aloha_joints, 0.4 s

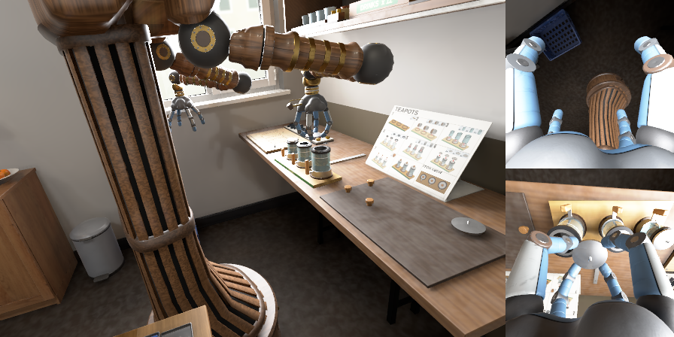R joints 28 77 -94 103 76 -89 42, 631 -17 198, 0 -1 -100, 83 56 -1, 64, tips 0 -42 178, 43 0 179, 0 42 179, -41 0 179. L joints 8 68 92 121 -69 -99 56, 267 688 209, 0 0 -100, 100 7 0, 195, tips 0 110 179, 110 0 179, 0 -110 179, -110 0 179. Torso joints 392. Base. Camera -200 -908 570, 45 80 -39, 84 -52 -12
[0.139, 1.183, 1.611, 2.119, -1.209, -1.737, 0.981, 1.00, 0.000, 0.110, 0.179, 0.110, 0.000, 0.179, 0.000, -0.110, 0.179, -0.110, 0.000, 0.179, 0.482, 1.338, -1.649, 1.790, 1.321, -1.553, 0.725, 0.33, 0.000, -0.042, 0.178, 0.043, 0.000, 0.179, 0.000, 0.042, 0.179, -0.041, 0.000, 0.179, 0.392, 0.000, 0.000, 0.000]

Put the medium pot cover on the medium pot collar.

[0.138, 1.183, 1.611, 2.122, -1.210, -1.738, 0.980, 1.00, 0.000, 0.110, 0.179, 0.110, 0.000, 0.179, 0.000, -0.110, 0.179, -0.110, 0.000, 0.179, 0.324, 1.315, -1.646, 1.652, 1.300, -1.518, 0.749, 0.25, 0.000, -0.035, 0.175, 0.031, 0.000, 0.175, 0.000, 0.030, 0.175, -0.029, -0.001, 0.175, 0.392, 0.000, 0.000, 0.000]
